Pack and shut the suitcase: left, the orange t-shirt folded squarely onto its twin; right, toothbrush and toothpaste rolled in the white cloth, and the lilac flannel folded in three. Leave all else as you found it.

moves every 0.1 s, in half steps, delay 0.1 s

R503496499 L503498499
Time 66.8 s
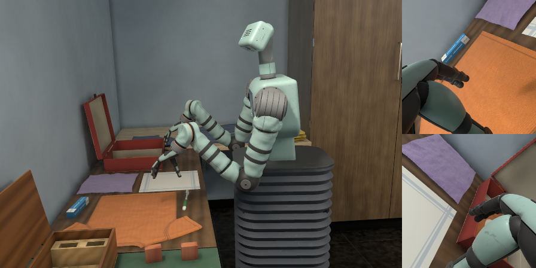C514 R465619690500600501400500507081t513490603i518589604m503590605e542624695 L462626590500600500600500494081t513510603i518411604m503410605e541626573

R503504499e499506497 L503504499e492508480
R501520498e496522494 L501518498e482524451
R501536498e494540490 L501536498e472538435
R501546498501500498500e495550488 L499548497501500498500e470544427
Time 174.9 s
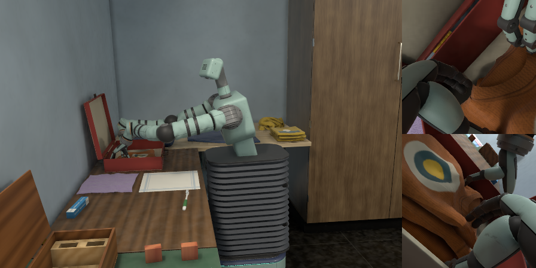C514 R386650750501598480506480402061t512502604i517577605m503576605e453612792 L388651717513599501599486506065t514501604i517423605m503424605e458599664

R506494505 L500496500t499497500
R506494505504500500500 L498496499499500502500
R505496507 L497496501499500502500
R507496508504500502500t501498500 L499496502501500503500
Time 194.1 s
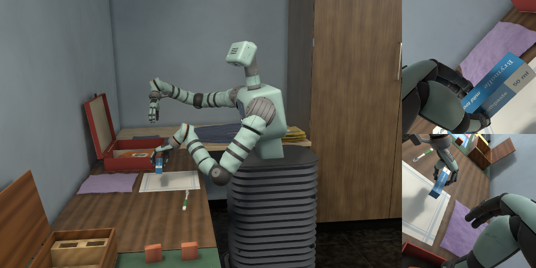C514 R436595720499600495481495402061t513502604i518576605m503576605e495579781 L446635652479598499597521506026t514482605i518443605m504443605e517631600

hold
L508498511
L512504524
L512510535
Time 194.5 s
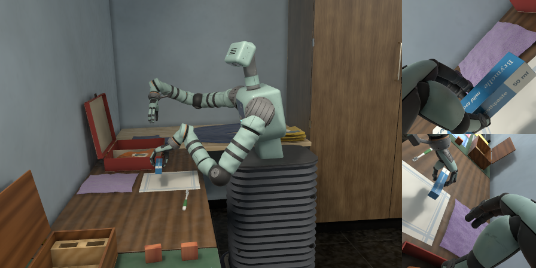C514 R435595720499600495480495402061t513502604i518576605m503576605e495579781 L447636655479598499597522506026t514482605i518443605m504443605e517632602

L512518542
L512524544e495498520
L513530540501500498500e484490505
L512534533e486492502
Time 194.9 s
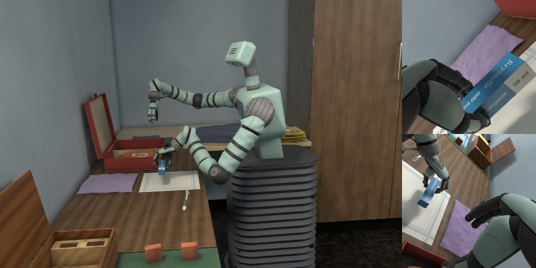C514 R435595720499600495481495402061t513502604i518576605m503576605e495579781 L449642665479598499598521507026t514482605i518443605m504443605e516631606

L511536523e496498503
L508538515
L505538512
L504532506
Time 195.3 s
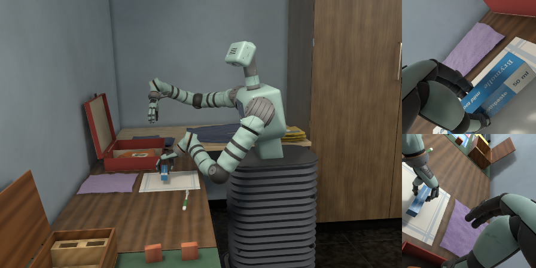C514 R435595720499600495480495402061t513502604i518576605m503576605e495579781 L450651669479598499598521507026t514482605i518443605m504443605e516632607

L502524501
L503512499
hold
hold
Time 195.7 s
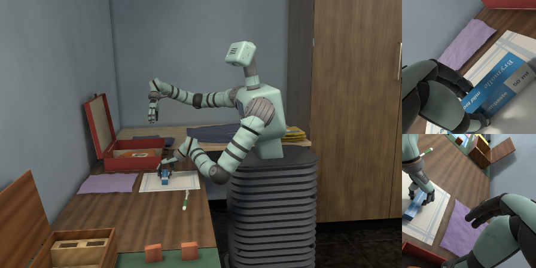C514 R435595720499600495480495402061t513502604i518576605m503576605e495579781 L451655670479598499598521506026t514482605i518443605m504443605e517632606

hold
Lt500496500i500502500m500502500
Lt499500500i500501500m500501500
Lt500501500i500499500m500499500
Lt500501500i500498500m500498500
Lt500502500i500497500m500497500
Lt500503500i500497500m500497500
Lt500505500i500492500m500493500
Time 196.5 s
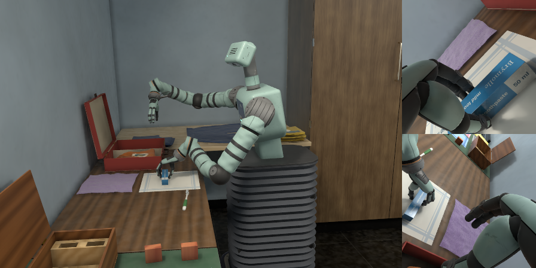C514 R435595720499600495481495402061t513502604i518576605m503576605e495579781 L451655670479598499598521506031t513484605i518441606m503441605e517632606

Lt500503500i500493500
hold
hold
Lm500499500
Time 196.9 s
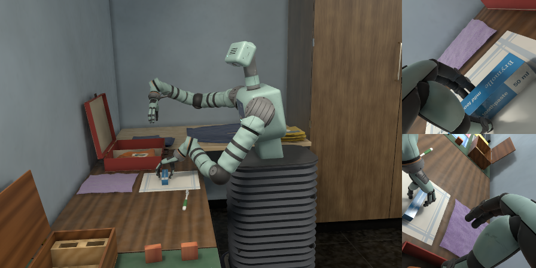C514 R435595720499600495481495402061t513502604i518576605m503576605e495579781 L451655670479598499598521506042t513488605i518433606m503434605e517632606

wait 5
L502494496
L502486496499500497500
L501476498
L501466498499500497500
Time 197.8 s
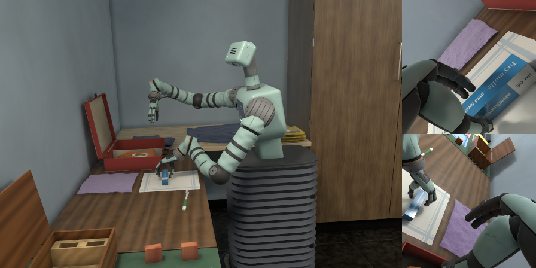C514 R435595720499600495481495402061t513502604i518576605m503576605e495579781 L451652669481598499598519506042t513488605i518433606m503434605e517632607

L504464496500502496500e491494504
L506466492e493494501
L508470484500500496500e497498496
L512474472500500496500e504502488
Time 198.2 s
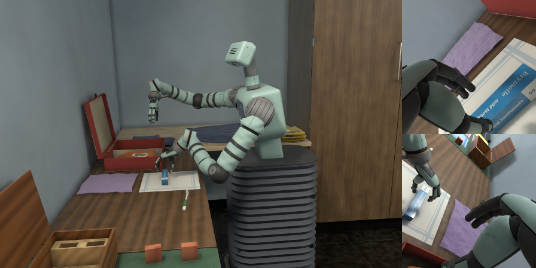C514 R435595720499600495481495402061t513502604i518576605m503576605e495579781 L451646668483599499598517505042t513488605i518433606m503434605e516632608

L510480471501502498500
hold
hold
hold
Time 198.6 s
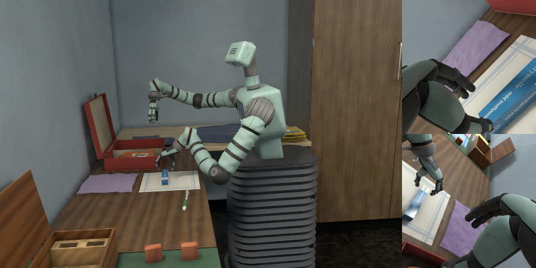C514 R435595720499600495481495402061t513502604i518576605m503576605e495579781 L453643664485599500599515505042t513488605i518433606m503434605e517632605

L513488469499500497500
L524482434499500493500
L531482412499500493500
L533484403501502494500e537504431
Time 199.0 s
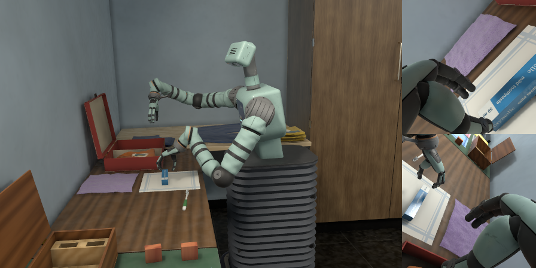C514 R435595720499600495481495402061t513502604i518576605m503576605e495579781 L457641652488599499599512504042t513488605i518433606m503434605e522634599

L533490403501502494500e537498422
L532494404498502495500e542494425
L533498407498502495500e547490425
L535500408498502495500
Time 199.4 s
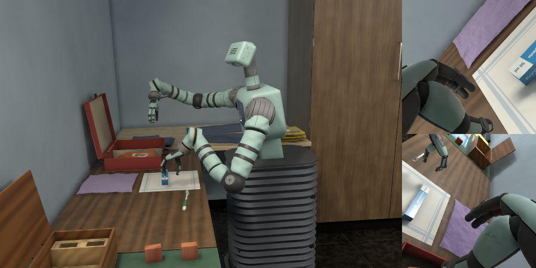C514 R435595720499600495481495402061t513502604i518576605m503576605e495579781 L463640634492600500600508502042t513488605i518433606m503434605e529634586

L535502408500502496500
L535504408500502496500
L536506411498504495500
L533508416498504495500
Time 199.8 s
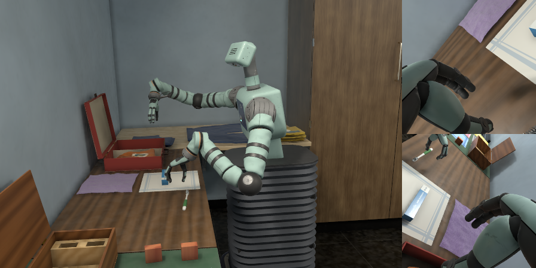C514 R435595720499600495481495402061t513502604i518576605m503576605e495579781 L471641614495600500600505500042t513488605i518433606m503434605e543629568

L527508424500502496500
L523510431500500496500
L519510440499502497500
L516512450499502497500
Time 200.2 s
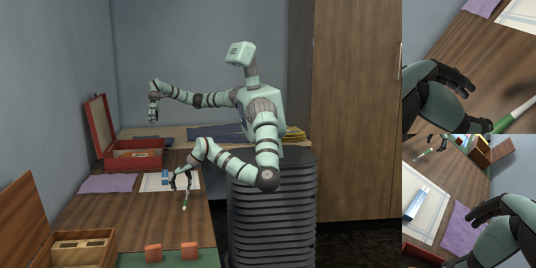C514 R435595720499600495481495402061t513502604i518576605m503576605e495579781 L476643597499600500600501498042t513488605i518433606m503434605e557622557

L512514459499500497500
L507514468
L505520476
L506526483
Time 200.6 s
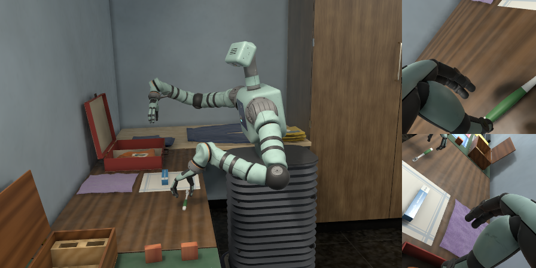C514 R435595720499600495481495402061t513502604i518576605m503576605e495579781 L478648588500600500600500498042t513488605i518433606m503434605e566618554

L504520488
L502514492
L502506496
hold
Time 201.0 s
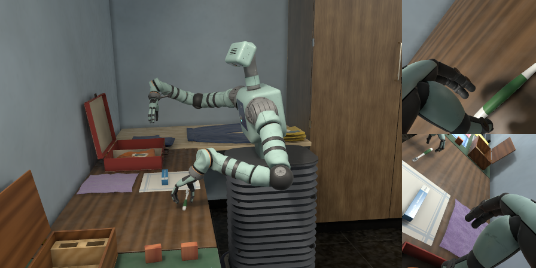C514 R435595720499600495481495402061t513502604i518576605m503576605e495579781 L479652586500600500600500498042t513488605i518433606m503434605e568619554

hold
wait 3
L501498503
hold
hold
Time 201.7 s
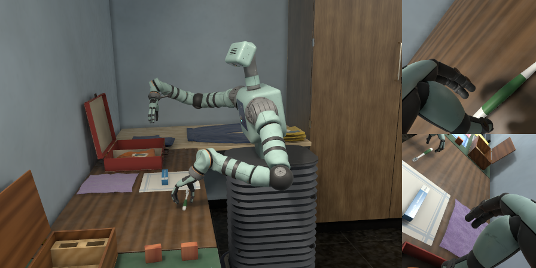C514 R435595720499600495481495402061t513502604i518576605m503576605e495579781 L479652586500600500600500498042t513488605i518433606m503434605e568619555

hold
L503506499t500498500i500502500m500502500
L501516498t500495499i500504499
L501520498500502500500t499497500i500503500m500502500
L500518500t500497500i500502500
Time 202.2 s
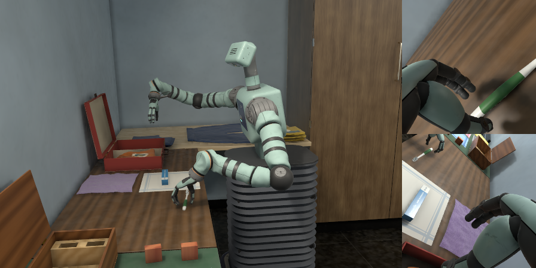C514 R435595720499600495480495402061t513502604i518576605m503576605e495579781 L478655586500600500600500497037t513486605i518436605m503435605e569620556

Lt500494499i500504499m500502499e500510509
Lt500498500i500502500m500501500
L502498501m500502500
Lt500502500
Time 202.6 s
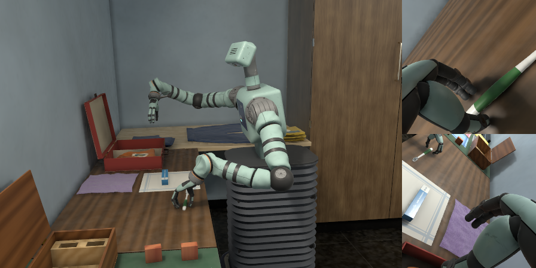C514 R435595720499600495481495402061t513502604i518576605m503576605e495579781 L478657586500600500600500497032t513482605i518438605m503437605e569621557

Lt500498500i500503500m500502500
L501496498502498501500t500495500i500506500m500505500
hold
L501498498t500495500i500506500m500505500
Lt500495500i500506500m500505500
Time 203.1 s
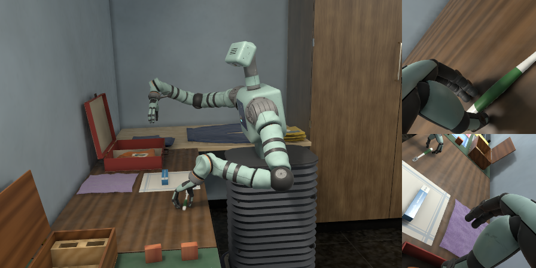C514 R435595720499600495481495402061t513502604i518576605m503576605e495579781 L478657586500600501600500498024t513479605i518443606m504441605e570621557

Li500506500m500505500
Lt500496500i500506500m500505500
Lt499495500i500506500m500505500
Lt499495500i500503500m500505500
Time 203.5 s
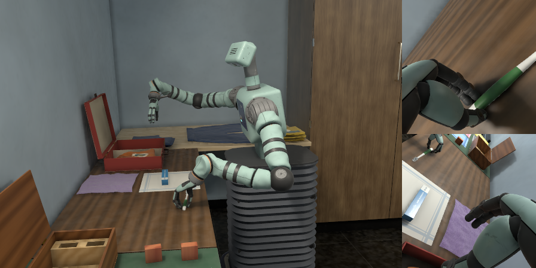C514 R435595720499600495481495402061t513502604i518576605m503576605e495579781 L478657586500600501600500498014t513475605i518449606m504447605e570621557

Lt500500499i500501499m500505500
Lm500505500
Lt501494498i499506498m500501499
Lt501488497i499508498
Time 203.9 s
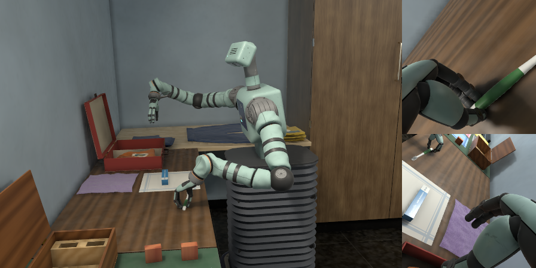C514 R435595720499600495480495402061t513502604i518576605m503576605e495579781 L478657586500600500600500498011t513475605i518451606m504451606e570621557

Lt501484496i499509497m500501498
Lt500486496m500503498
L502496501i500509497
L499486502t501488497
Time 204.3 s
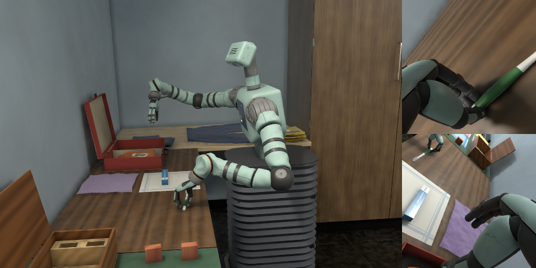C514 R436595720499600495481495402061t513502604i518576605m503576605e495579781 L478657586500600500600500498007t513471604i517452606m503451605e570621557

L496474504
L492472507t501496499i499504499m500501500
L487472509498498499500t501499500
L474472516498496499500t501497499i499503499
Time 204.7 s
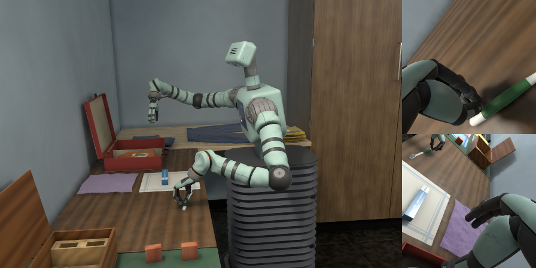C514 R435595720499600495481495402061t513502604i518576605m503576605e495579781 L477653587500600500600500498000t513464603i518457604m503454603e567620556

L469478518500496500500t500500502i500502501m500502502
R502498501 L484488510m500503501
Lt500499501m500504501
Lt501498499i500503499m500501499
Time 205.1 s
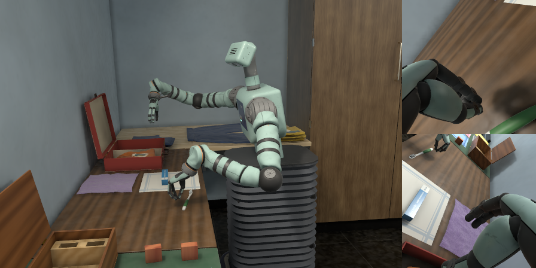C514 R435595720499600495481495402061t513502604i518576605m503576605e495579781 L472649589501600500600499500000t512466605i517456606m503455605e559621556

Lt501492497i500506498m500502499
Lt502488496i499508497m500503498
Lt501495499i500504499m500501500
hold
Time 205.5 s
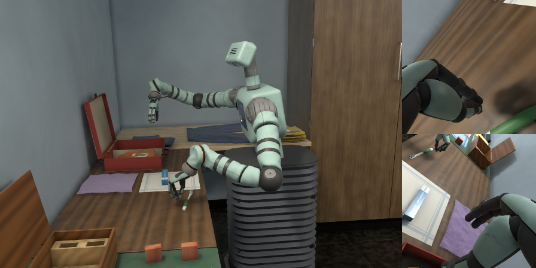C514 R435595720499600495480495402061t513502604i518576605m503576605e495579781 L472649589500600500600500500000t512463604i518458606m503457604e559621556

hold
hold
Lt501497499i500502499
hold
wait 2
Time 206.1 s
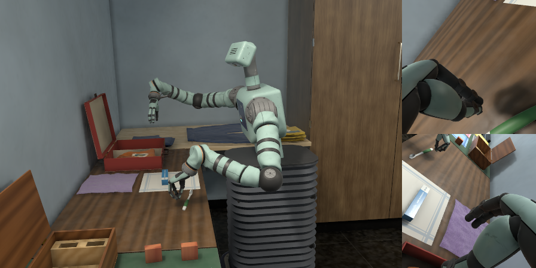C514 R435595720499600495480495402061t513502604i518576605m503576605e495579781 L472649589500600500600500500000t512465605i518459605m503457605e559621556

Li499500500
hold
hold
Lt501496498i500501499m500501500
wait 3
L505496503500502500500t501497499i501499500m500499500
L512498508500504500500t501505500i501489502m500493500
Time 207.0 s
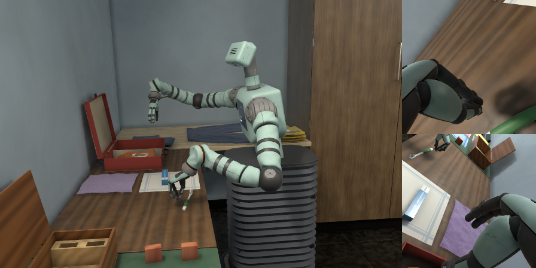C514 R435595720499600495481495402061t513502604i518576605m503576605e495579781 L472649590501600500600499500000t511466604i518459605m503458605e560621556

L514498512500504500500t500514500i502484502m500486501
L518498513500506500500t500517500i501483500m500484500
L520500514500508500500t500514500i500485499m500487500
L520502514502508501500t501507500m500493500
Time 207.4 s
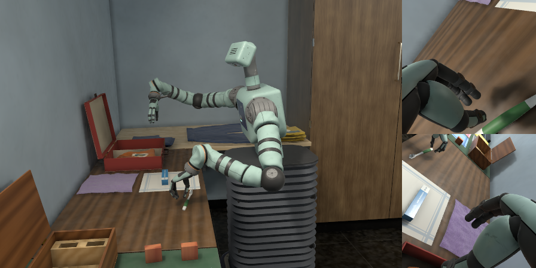C514 R435595720499600495481495402061t513502604i518576605m503576605e495579781 L475649592501600500600499496021t512478604i519446606m503444605e561620556

L520504514501508503500i499495500
L520508514499508502500
L516512513500506500500t500499500i499501499
L513518509t500499500
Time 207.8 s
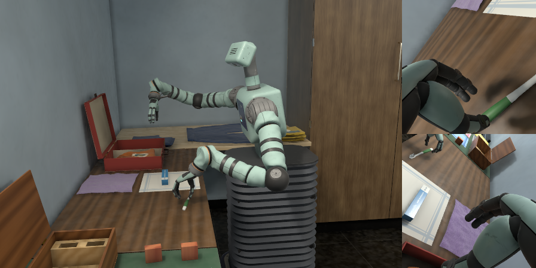C514 R435595720499600495481495402061t513502604i518576605m503576605e495579781 L479651595500600500599500489031t512483604i518439606m503439605e566621556

L506518505500502500500
L504516502
L502514501
L502510501
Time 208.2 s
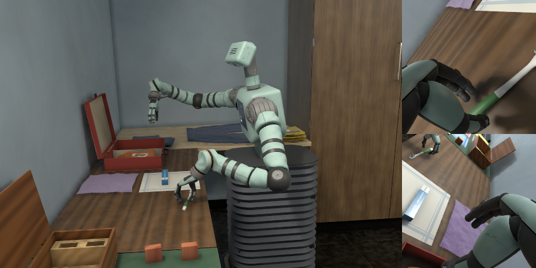C514 R435595720499600495481495402061t513502604i518576605m503576605e495579781 L480656596500600500599500488030t512482604i518440605m503439605e568623558

hold
L501498498
hold
hold
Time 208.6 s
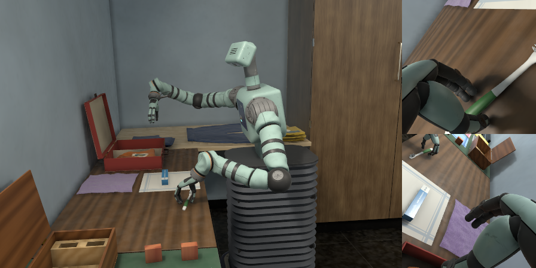C514 R435595720499600495481495402061t513502604i518576605m503576605e495579781 L480657596500600500599500488030t512482604i518440605m503439605e568623558

hold
L502498501
L502500501501498498500
L502502501
L502502501500500500500
L502502501
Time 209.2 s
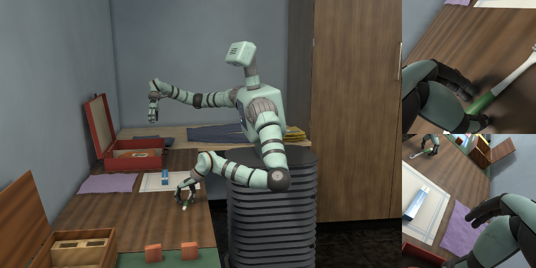C514 R435595720499600495481495402061t513502604i518576605m503576605e495579781 L480657596500600500599500489029t512482604i518440605m503439605e568623558

hold
hold
Lt500496500i500504500m500505500
hold
L502502501
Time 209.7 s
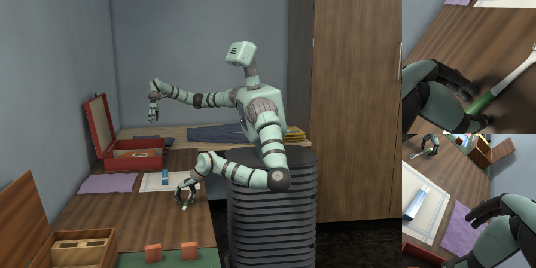C514 R435595720499600495481495402061t513502604i518576605m503576605e495579781 L480657596500600500599500489025t512481604i518442605m503442605e568623558

Lt500496500i500504500m500505500
Lt501495500m500505500
L501500498i500504500m500505500
Lt501494500i500504500m500505500
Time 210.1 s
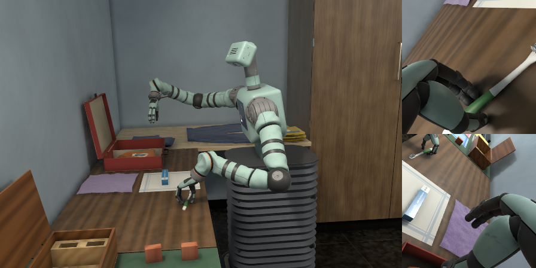C514 R436595720499600495481495402061t513502604i518576605m503576605e495579781 L480657596501600500599499489019t512479605i518446605m503448605e567623558

Lt500494500i500504500m500505500
Lt500494500i500504500m500505500
Lt500493499i500504500m500505500
Lt500498499i500504500m500500499
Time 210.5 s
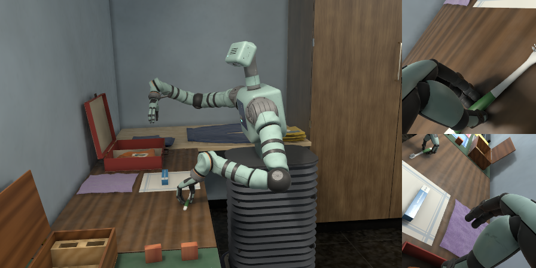C514 R436595720499600495481495402061t513502604i518576605m503576605e495579781 L480657596501600500599499489013t512476605i518450605m503452606e567623558

L500500500i500504500m500500499
Li500505500
Lt501493498i500501499m500503499
Lt501488497i500503498m500504499
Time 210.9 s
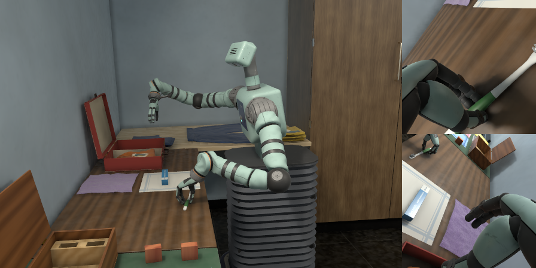C514 R435595720499600495480495402061t513502604i518576605m503576605e495579781 L480657596500600500599500489011t512477605i518453606m503452605e567623558

Lt501485496i499505497m501505498
hold
L503500499t501488497i499507498
Lm500505498
hold
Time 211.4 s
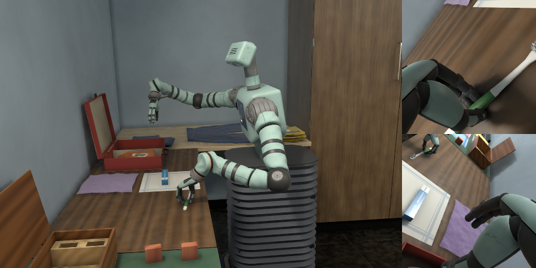C514 R435595720499600495480495402061t513502604i518576605m503576605e495579781 L480657596500600500599500489009t513474604i517453605m504452605e568623558

hold
hold
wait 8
L503496499
L503492499
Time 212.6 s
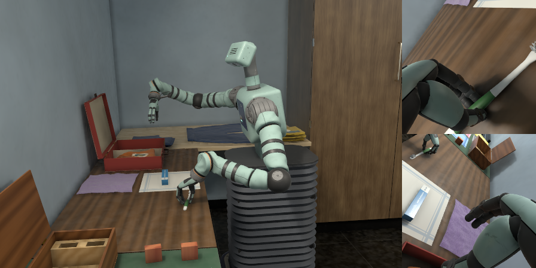C514 R435595720499600495481495402061t513502604i518576605m503576605e495579781 L480657596500600500599500489009t513474604i517453605m503452605e568623558

L500490500499500502500
L500488500
L502486501
L503484499
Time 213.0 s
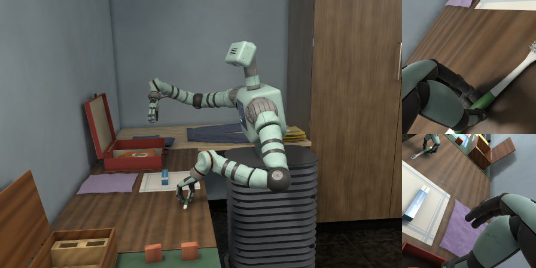C514 R435595720499600495481495402061t513502604i518576605m503576605e495579781 L480655596500600500599500489009t513474604i517453605m503452605e567622558

L503482499
L502482501
hold
hold
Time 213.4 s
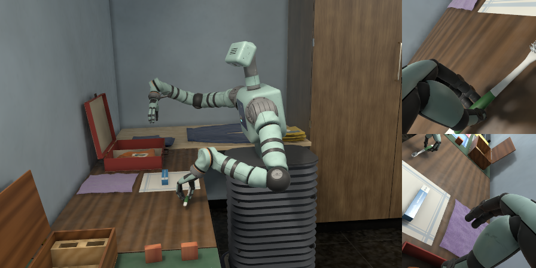C514 R435595720499600495480495402061t513502604i518576605m503576605e495579781 L480653596500600500599500489009t513474604i517453605m503452605e566621557

hold
L496490503
L489482504
L484482505501498498500
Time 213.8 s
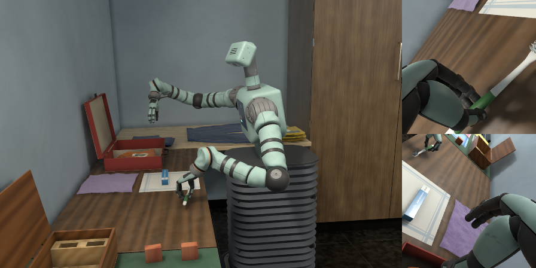C514 R435595720499600495480495402061t513502604i518576605m503576605e495579781 L479651596500600500599500489009t513474604i517453605m503452605e566621556

L481484506501496498500
L478484509501496498500t500489497i500507497m500506498
L471486512499496497500
L466488519500496496500
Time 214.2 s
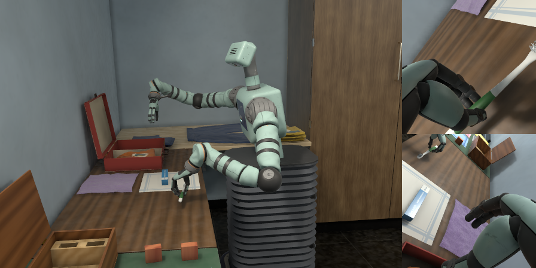C514 R435595720499600495480495402061t513502604i518576605m503576605e495579781 L473648598502600500600498492009t513475605i518453605m503453605e556622557

L463490524501494494500
L458490530499494493500
L454490533498494495500
L454492537500494496500
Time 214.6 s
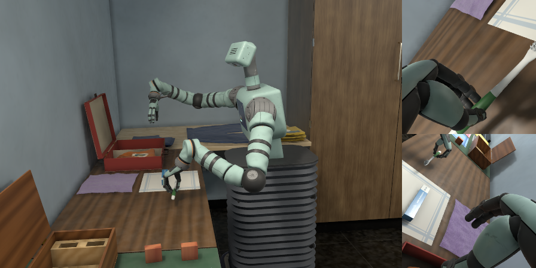C514 R435595720499600495480495402061t513502604i518576605m503576605e495579781 L464647605507600500600493497007t513474605i518454605m503454605e541623562

L456492543501494494500
L458494544500494491500
L459496546500494491500
L460498549500494491500
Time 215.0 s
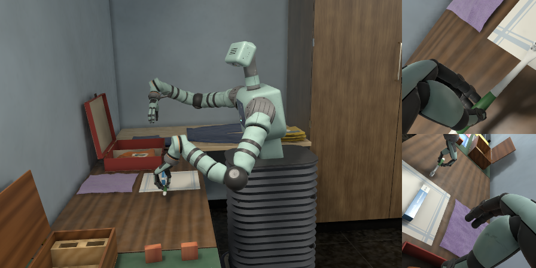C514 R435595720499600495480495402061t513502604i518576605m503576605e495579781 L454646615514599500599486501007t513474604i518454605m503454605e526623571

L461498552501494489500
L460498556501496489500
L464500558501496489500
L469500558501496489500
